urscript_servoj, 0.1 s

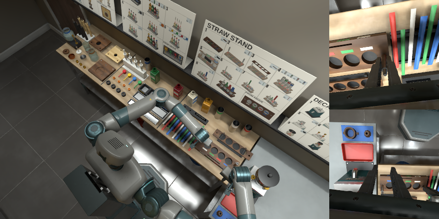R joints 129 78 -113 126 -75 97 -132, 424 -429 257, 0 0 -100, 0 100 0, 36. L joints 85 -3 -97 89 -111 86 -79, 582 -147 63, 27 3 -96, -11 99 0, 15. Torso joints 664. Base. Camera 72 -335 1488, 30 34 -89, 73 -69 -2
servoj([2.2457, 1.3538, -1.9685, 2.1974, -1.3049, 1.7017, -2.3062]) # right
rq_move(184) # right
servoj([1.4752, -0.0575, -1.6865, 1.5526, -1.9360, 1.5070, -1.3833]) # left
rq_move(226) # left
set_torso([0.664])
set_base([0.000, 0.000, 0.0000])

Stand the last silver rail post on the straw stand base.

servoj([2.1868, 1.2843, -1.9909, 2.1523, -1.3423, 1.6309, -2.1786]) # right
rq_move(152) # right
servoj([1.4747, -0.0576, -1.6866, 1.5498, -1.9346, 1.5066, -1.3860]) # left
rq_move(184) # left
set_base([0.000, 0.000, -0.0002])
